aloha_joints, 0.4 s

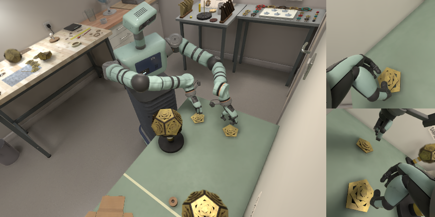R joints 112 16 -100 90 -140 89 -89, 490 92 77, -1 2 -100, 98 -19 -1, 13, tips 14 22 90, 14 58 91, 5 36 62. L joints 71 39 -46 74 73 -94 93, 662 166 83, -7 -19 -98, -93 -33 14, 14, tips 14 -21 90, 14 -58 91, 6 -37 62. Torso joints 217. Base. Camera 1075 -358 927, -64 25 -73, 52 84 -16
[1.239, 0.672, -0.802, 1.285, 1.281, -1.646, 1.626, 0.17, 0.014, -0.021, 0.090, 0.014, -0.058, 0.091, 0.006, -0.037, 0.062, 1.954, 0.271, -1.742, 1.565, -2.446, 1.562, -1.561, 0.16, 0.014, 0.022, 0.090, 0.014, 0.058, 0.091, 0.005, 0.036, 0.062, 0.217, 0.000, 0.000, 0.000]

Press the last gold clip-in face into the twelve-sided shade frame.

[1.240, 0.647, -0.879, 1.227, 1.088, -1.557, 1.506, 0.17, 0.014, -0.021, 0.090, 0.014, -0.058, 0.091, 0.006, -0.037, 0.062, 1.938, 0.230, -1.771, 1.538, -2.467, 1.560, -1.543, 0.16, 0.014, 0.022, 0.090, 0.014, 0.057, 0.091, 0.005, 0.037, 0.061, 0.217, 0.000, 0.000, 0.000]
